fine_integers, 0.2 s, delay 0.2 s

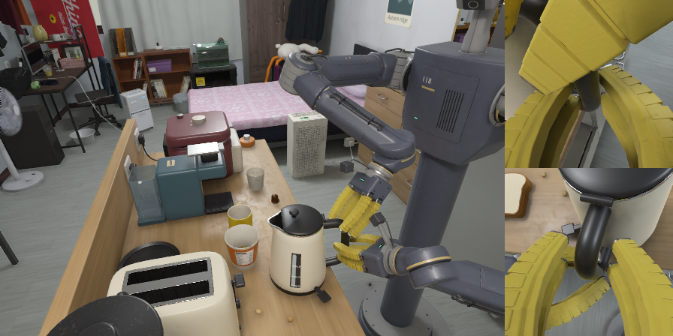R 540 130 168, 67 8 -73, -19 -94 -27, 44. L 526 134 92, 17 -87 -46, -98 -19 1, 19. Camera 975 605 723, -33 -79 -52, -91 41 -5
54024,13036,16772,-27308,4122,-10432,4362,52564,13371,9170,17292,-14164,10374,1856

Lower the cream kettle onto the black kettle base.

54610,13250,16377,-27345,4093,-10364,381,52569,13249,9161,17247,-14152,10544,4
